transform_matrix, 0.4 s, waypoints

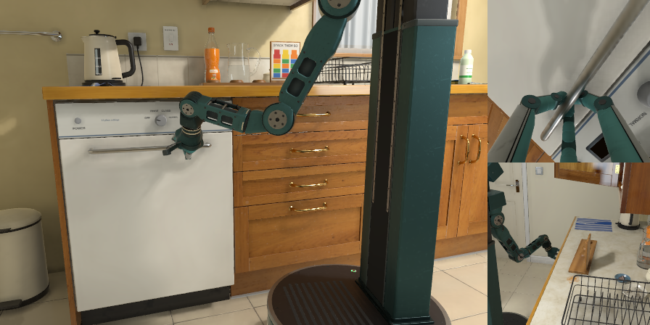R 511 -319 700, 19 -91 -38, 8 -37 93, 1, tips 0 -11 151, 7 4 150, -7 4 150. Base. Camera 438 984 890, -10 -98 -19, -99 11 -1
matrix: 0.979 0.077 0.186 0.511 0.202 -0.370 -0.907 -0.319 -0.001 0.926 -0.378 0.700; gripper: 0.001; thumb: 0.000 -0.011 0.151; index: 0.007 0.004 0.150; middle: -0.007 0.004 0.150
base: 0.000 0.000 0.000

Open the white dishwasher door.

matrix: 0.978 0.068 0.196 0.500 0.207 -0.317 -0.925 -0.266 -0.001 0.946 -0.325 0.692; gripper: 0.013; thumb: 0.000 0.008 0.140; index: -0.015 -0.009 0.133; middle: 0.015 -0.009 0.133
base: 0.000 0.000 0.002
